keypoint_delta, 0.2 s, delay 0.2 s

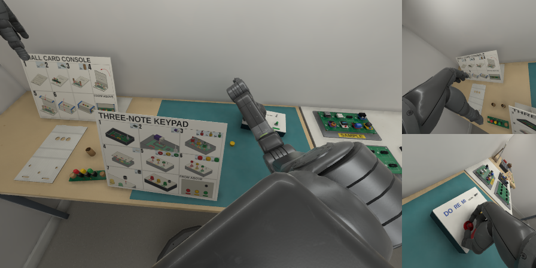R 249 608 544, 1 100 0, 100 -1 7, 11, tips 17 29 107, 18 64 108, 7 44 63, -10 42 57, -22 42 51. L -399 176 387, 0 100 0, 57 0 -82, 96, tips 15 12 123, 21 -106 124, 4 -106 125, -13 -107 122, -28 -104 102. Base. Head -35 52. Camera 643, 0 80 61, 100 0 0

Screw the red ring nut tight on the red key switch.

R502499501500501486500501516t500499500i500501500m500500500r500499500l500500501 L500500500 B500500500
